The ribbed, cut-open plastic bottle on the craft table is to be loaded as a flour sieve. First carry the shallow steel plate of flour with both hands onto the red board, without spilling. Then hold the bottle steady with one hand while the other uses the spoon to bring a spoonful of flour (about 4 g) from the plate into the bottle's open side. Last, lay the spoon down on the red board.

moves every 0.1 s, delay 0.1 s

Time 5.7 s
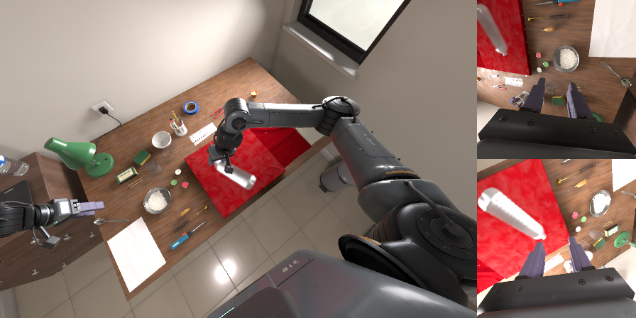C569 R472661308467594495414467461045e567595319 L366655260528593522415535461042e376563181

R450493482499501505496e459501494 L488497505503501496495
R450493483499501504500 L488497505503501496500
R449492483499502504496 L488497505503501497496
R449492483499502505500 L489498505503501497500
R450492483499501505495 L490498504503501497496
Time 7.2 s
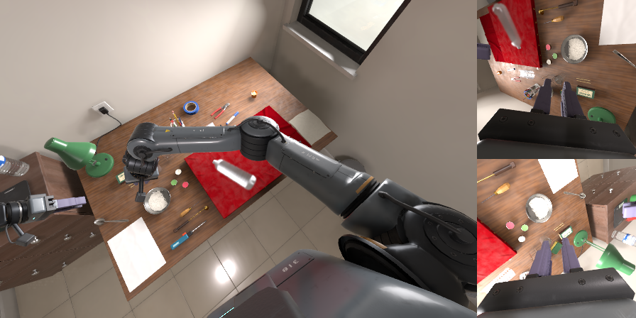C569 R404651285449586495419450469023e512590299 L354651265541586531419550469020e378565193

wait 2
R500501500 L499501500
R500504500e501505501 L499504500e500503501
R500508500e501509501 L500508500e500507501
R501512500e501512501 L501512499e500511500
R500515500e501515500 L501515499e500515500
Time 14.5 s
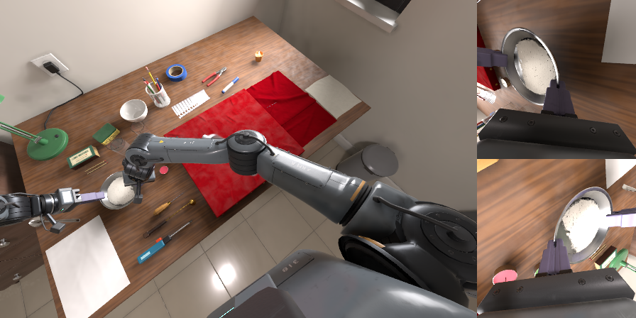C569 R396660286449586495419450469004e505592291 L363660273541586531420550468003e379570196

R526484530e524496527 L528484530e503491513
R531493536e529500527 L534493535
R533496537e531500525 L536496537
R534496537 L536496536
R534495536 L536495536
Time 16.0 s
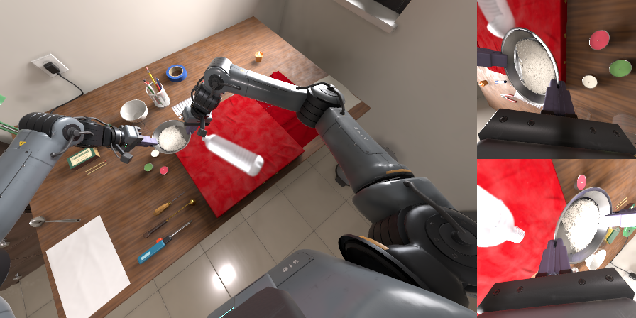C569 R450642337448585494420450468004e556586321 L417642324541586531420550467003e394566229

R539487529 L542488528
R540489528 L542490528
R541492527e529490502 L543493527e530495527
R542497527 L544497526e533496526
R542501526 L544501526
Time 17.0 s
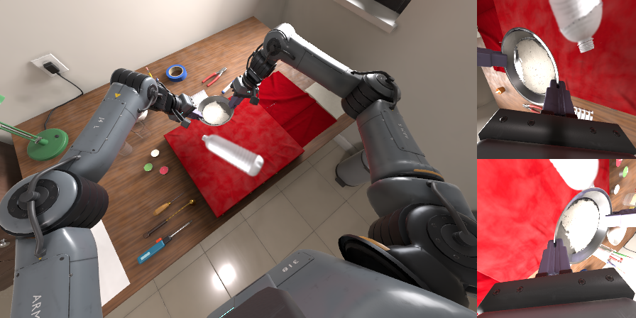C569 R494639365449586494420450468004e584580322 L461639352541586531420550467003e429567256

R513520507501500500500 L515521506
R504521503 L506521502
R501522502 L503522501
R501522502 L503522501e511511501
R502521501 L504522500e509511500
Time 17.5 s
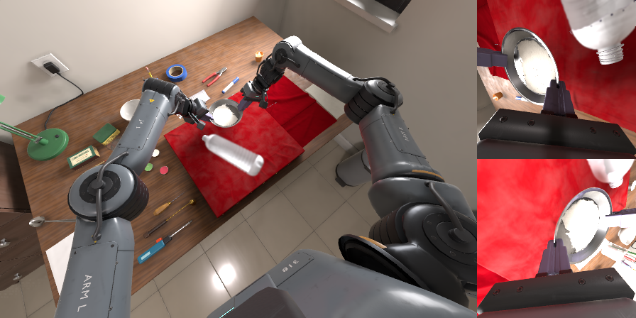C569 R501650369448586494420450467004e587584320 L468650356541586531420550467003e443574260

R501518501 L503519500e512511500
R500514501 L502515500e512509502
R499509501 L502510500500500501500e506506499
R499504500 L501505499
hold
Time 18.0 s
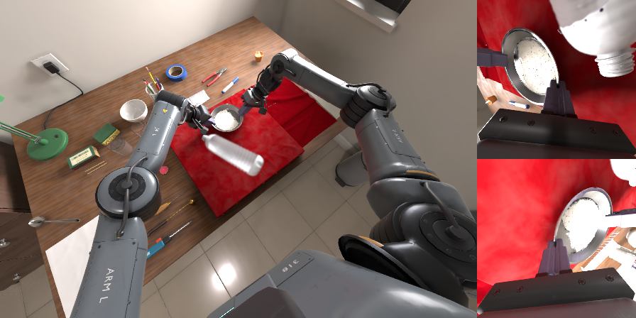C569 R502659370449586494420450467004e586587320 L469659357540586532420550467003e447579260

L501501499500501500500
hold
hold
R499499500500500500517 L501500500500501500517
hold
hold
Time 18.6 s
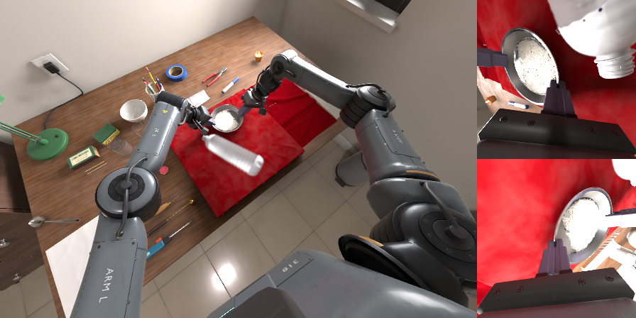C569 R502660370449586495420450467004e586587319 L469660357541586532420550467003e447579260

R499500500
hold
hold
hold
hold
R502496500 L498496498
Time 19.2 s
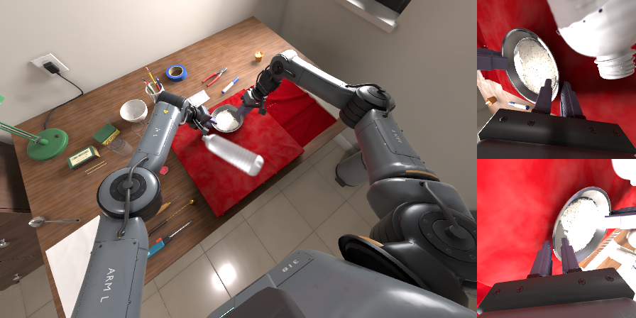C569 R502660370449586495420450467021e586587320 L470660357541586532420550467020e447579260

R505492500 L495491496
R508486501 L489484493500499500500
R510480501 L484479488499498501500
R509472502e510485501 L473482481498496501500
R506466500 L464488474497493501500
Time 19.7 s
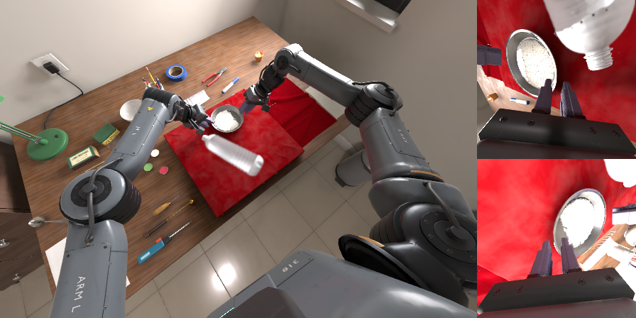C569 R505654370449586495420450467021e589585319 L465654353539586532420549466020e434574257

R500464493500498499500 L459493470496491502500
R493466484501496499500e505483502 L459495469496491502500e456493474
R488474475503493498500e506483501 L459497469496491502500e462492474
R485483466504490498500e504491500 L458497469495490502500
R482488462504489498500e501490501 L459496469495490502500
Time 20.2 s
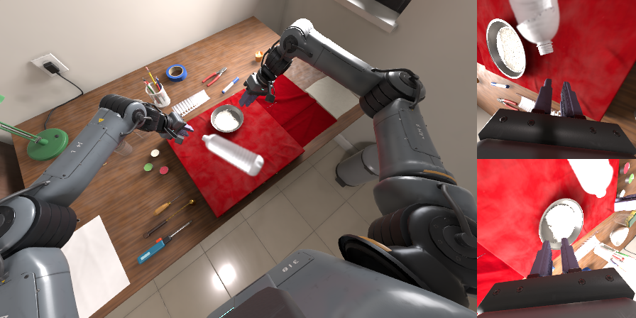C569 R504636364451587494421452461021e593576320 L444649338531589532425544451020e409570244

R481490462505490498500e499489502 L459497469496490503500
R481490462505490498500e495492503 L458497470496490503500
R482490462504489498500e493491503 L458497469495490502500
R482490462504489498500e490491504 L458497469495491502500
R481490462505489498503e488487504 L459498470496491503500
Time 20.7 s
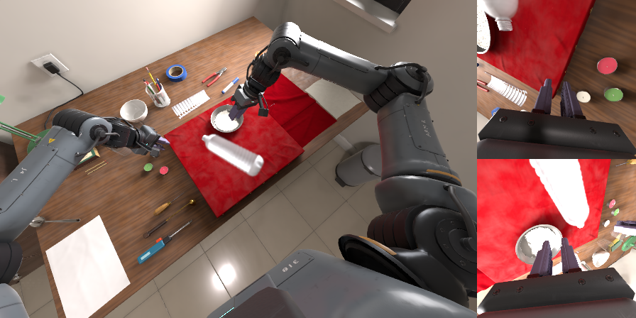C569 R494630343456589492429460442021e592571321 L421647321521593530435536433020e394568229

R481492462505489498500e485485505 L459499469496490503500
R482492462504489498506e483485505 L458500469496490502500
R482493461504490497500e478488505 L458501469496490502500
R481494462505490498508e476482503 L458501469496490503503
R481495462505489498500e473484503 L458502469495490503500
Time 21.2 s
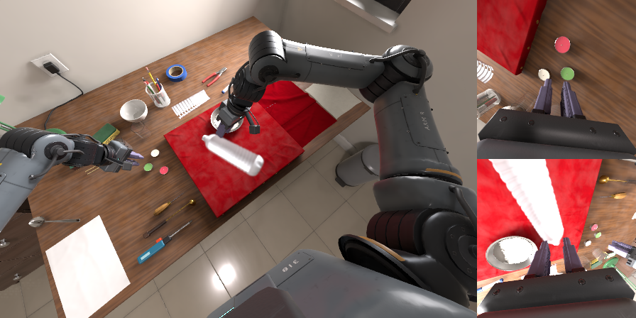C569 R484626322461592492441469426027e584564323 L398647304511596526447528420020e385566214

R482496462504489497507e470488503 L459503469495491502500
R481497462504489498500e468485501 L459504469496491502500
R481498461505489498509e466481499 L458505469496490503504
R482499461505489498500e463484497 L459506469496490503500
R481500462504489498510e462489496 L460507469496490503500
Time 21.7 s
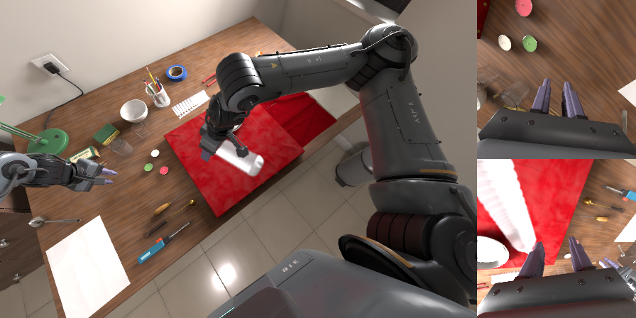C569 R473624301466594494457479412048e567555324 L375649287502598519462518410024e380564202

R481501462504489498500e459490493 L459507469496490503500
R481502461505489498511e458481489 L458507469496490503503
R481502461505489498500e457481486 L459507469496490502500
R482502462505490498511e457488484 L459507469496490502500
R482503462505490498500e457493482 L459507469496490503500
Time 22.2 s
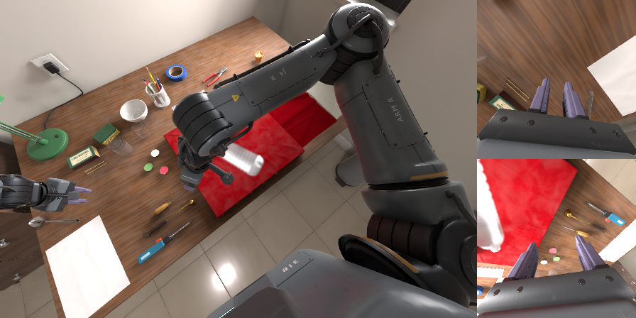C569 R463624279472596496476489404070e544546319 L352652269495599511479510403027e378565195

R481503462505489498510e457493479 L460507468496491503500
R482502463504489498500 L460507469496491503500
R483502466504491498503 L462507471496491503503
R488502475503493498500 L472506479497493502500
R493501485502495499500e485491486 L482504486498495501500
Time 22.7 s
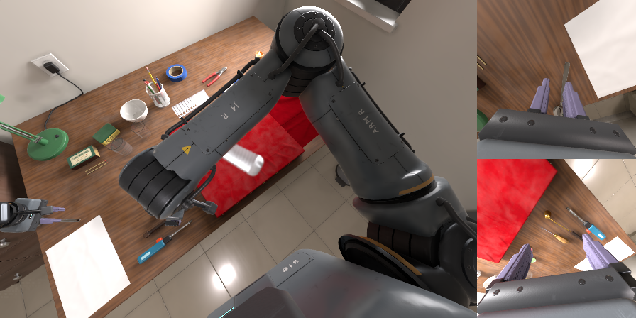C569 R453626259476597500494498400094e522543308 L330656252489599502497502400027e378567194

R497500494e494490492 L492502494
L498500499
hold
R500500500
L500500500
hold
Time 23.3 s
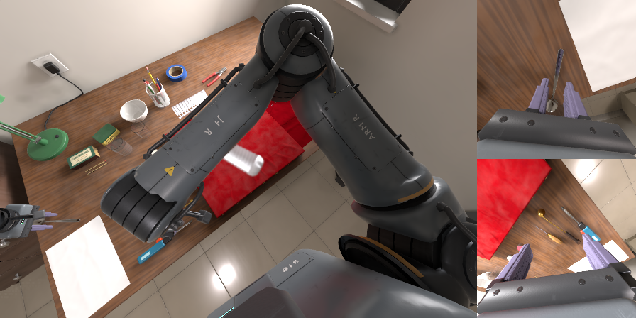C569 R451626255477597500499500400094e518540304 L325657249488599500501500400030e378568195

hold
L500504500
L499508500
L498515501500499500500
L498520501500498500500
L499520500
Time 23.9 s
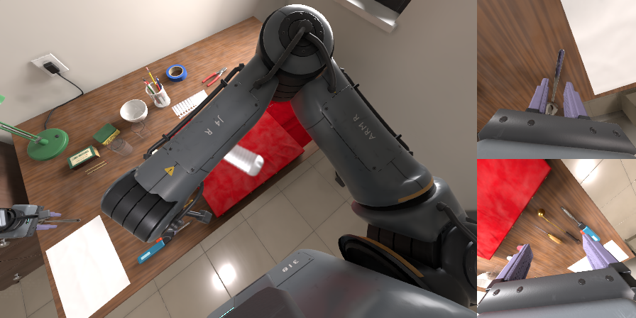C569 R451626255477597500499500400094e518540304 L324662249488599500502500400030e379570196

L499518500500499500500
L499515500
L499511500
L500507500
L500504500
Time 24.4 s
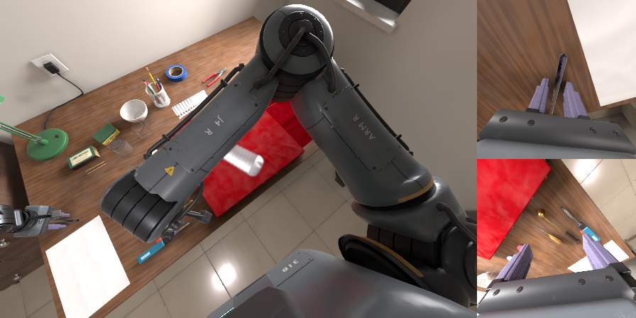C569 R451626255477597500499500400094e518540304 L324670249488599500503500400030e380575200

hold
hold
L500500500500500500470
hold
hold
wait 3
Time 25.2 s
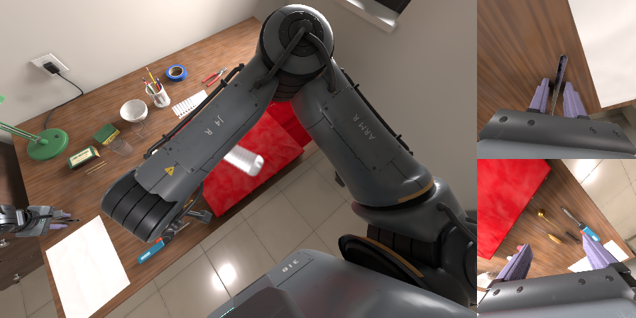C569 R451626255477597500499500400094e518540304 L324671249488599500503500400022e380575200

hold
hold
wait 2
L500496500
L500490500
L500478500
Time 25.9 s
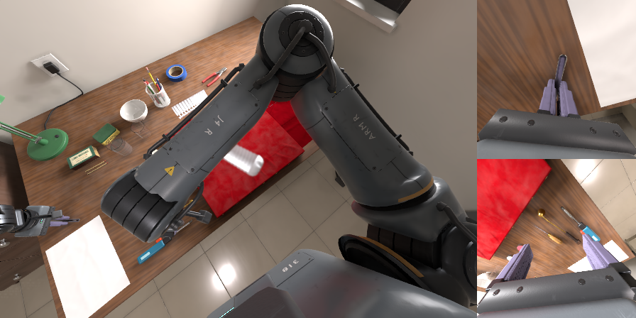C569 R451626255477597500499500400094e518540304 L324670249488599500503500400010e380575200

L500467501500501501500
L503465505501507501500e495479487
L507468509502513501500e496481485
L509475510502516501500e496485487
L509481511502518501500
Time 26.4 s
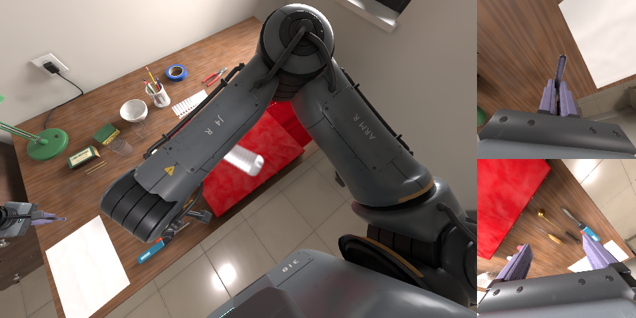C569 R451626255477597500499500400094e518540304 L326653251487599503490502401010e378566194

L508485512503518501500
L508487511503517501500
L509487511503518502500
L509487511503518502500
L508487511503517501500
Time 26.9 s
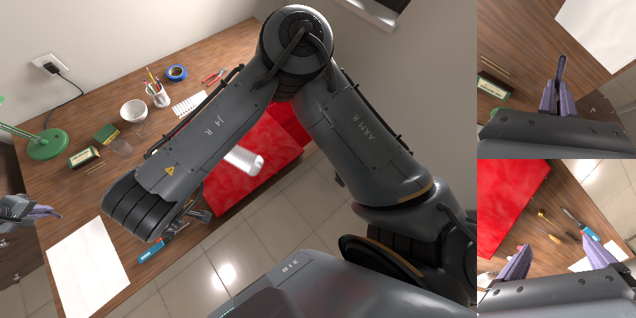C569 R451626255477597500499500400094e518540304 L331646257486598513457506410010e377562188

L508488511503517501500
L509488510503518502500
L509487510503518502500
L509488511503517502500
L509489511503517502500e500494497
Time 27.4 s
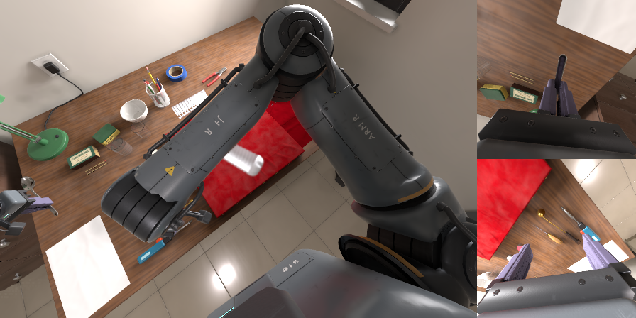C569 R451626255477597500499500400094e518540304 L336639263490597523429509430010e377560184

R500500500 L509490511503517503500e501491498
L509490511503517503500e501493498
L510491510503517503500e500498497
L509490512503517504500
L508493512503517504500
